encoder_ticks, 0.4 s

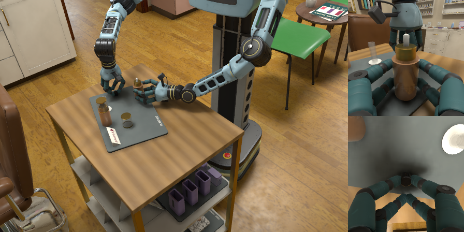R joints 52 39 -65 75 59 -86 52, 523 -266 813, -3 -8 -100, 94 -34 0, 11, tips 18 -13 129, 19 14 131, -19 6 131, -19 -4 131. L joints 49 12 -101 60 -137 -30 -77, 484 -148 830, 34 -94 -9, -94 -34 0, 35, tips 19 25 131, 19 -26 131, -19 -26 131, -19 25 131. Torso joints 729. Base. Camera 1267 643 1647, -59 -46 -66, -58 81 -5
2642,2486,1313,2907,2721,1065,2641,11,18,-13,129,19,14,131,-19,6,131,-19,-4,131,2601,2181,900,2735,491,1711,1174,35,19,25,131,19,-26,131,-19,-26,131,-19,25,131,729,0,0,2048

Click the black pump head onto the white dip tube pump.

2693,2494,1355,3043,2767,923,2733,0,18,9,116,19,-23,105,-19,-31,101,-19,33,100,2601,2182,900,2736,491,1711,1174,20,19,5,124,19,7,116,-19,6,118,-19,-6,117,729,0,0,2048
